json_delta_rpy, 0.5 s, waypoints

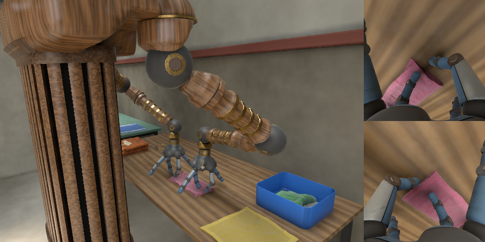R 489 62 33, -9 1 -100, 6 100 0, 39, tips 0 -30 179, 146 0 158, 0 29 179, -140 0 163. L 492 318 32, -9 1 -100, 18 98 -1, 39, tips 0 29 179, 146 0 157, 0 -29 179, -144 0 159. Base. Camera -314 -770 649, 62 76 -22, 77 -64 -4

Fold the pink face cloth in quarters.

{"right": {"position": {"x": -0.1, "y": 1.1, "z": 27.2}, "grip": 0.26, "thumb": {"thumb_x": 0.0, "thumb_y": -6.3, "thumb_z": 0.0}, "index": {"index_x": -0.4, "index_y": 0.0, "index_z": 0.4}, "middle": {"middle_x": 0.0, "middle_y": 7.4, "middle_z": 0.0}, "ring": {"ring_x": -6.7, "ring_y": 0.0, "ring_z": -5.7}}, "left": {"position": {"x": -0.4, "y": 11.0, "z": 27.4}, "grip": 0.22, "thumb": {"thumb_x": 0.0, "thumb_y": 2.4, "thumb_z": -0.1}, "index": {"index_x": -0.2, "index_y": 0.0, "index_z": 0.3}, "middle": {"middle_x": 0.0, "middle_y": -2.9, "middle_z": 0.0}, "ring": {"ring_x": -2.3, "ring_y": 0.0, "ring_z": -2.2}}}
